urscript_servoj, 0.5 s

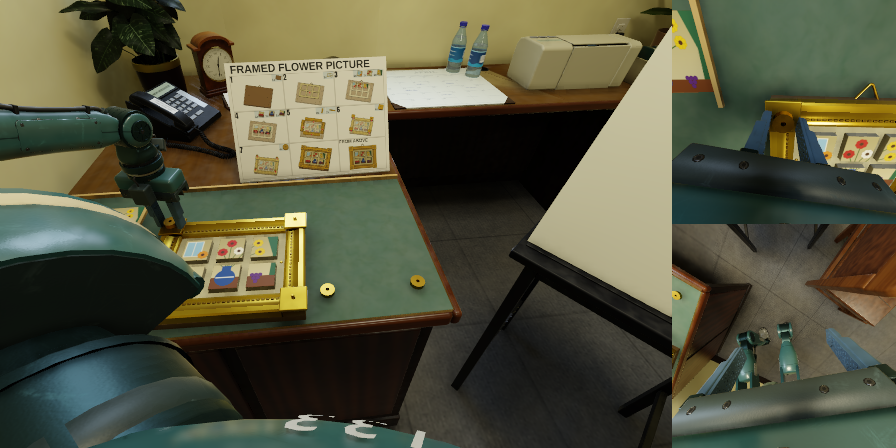R joints 115 50 -92 117 -68 98 -112, 373 -185 1047, 0 0 -100, 0 -100 0, 110. L joints 61 100 -84 86 97 -68 14, 282 629 817, 0 -1 -100, 50 -87 0, 34. Torso joints 340. Base. Head 37 43. Camera 95 50 1273, 58 44 -68, 61 -80 0
servoj([2.0156, 0.8675, -1.6144, 2.0337, -1.1791, 1.7052, -1.9550]) # right
rq_move(0) # right
servoj([1.0596, 1.7523, -1.4605, 1.5022, 1.7007, -1.1919, 0.2521]) # left
rq_move(176) # left
set_torso([0.340])
set_base([0.000, 0.000, 0.0000])
set_head([0.6503, 0.7502])

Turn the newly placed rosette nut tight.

servoj([1.0378, 1.7514, -1.4416, 1.5059, 1.6996, -1.1896, 1.3781]) # left
set_head([0.6477, 0.7503])
